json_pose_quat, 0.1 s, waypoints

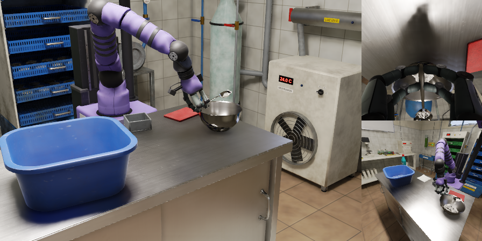R 519 128 97, 6 37 -93, -98 18 1, 6, tips 18 -12 130, 18 10 130, -18 10 131, -18 -10 131. Camera 1692 -850 619, -75 56 -35, 61 80 -1
{"arm": {"position": [0.519, 0.128, 0.097], "rotation": [0.141, -0.626, 0.757, 0.126], "gripper": 0.006, "thumb": [0.018, -0.012, 0.130], "index": [0.018, 0.010, 0.130], "middle": [-0.018, 0.010, 0.131], "ring": [-0.018, -0.010, 0.131]}}

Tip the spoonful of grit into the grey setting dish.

{"arm": {"position": [0.519, 0.128, 0.098], "rotation": [0.140, -0.624, 0.759, 0.124], "gripper": 0.000, "thumb": [0.018, -0.005, 0.126], "index": [0.018, -0.002, 0.122], "middle": [-0.018, -0.003, 0.123], "ring": [-0.018, 0.003, 0.123]}}
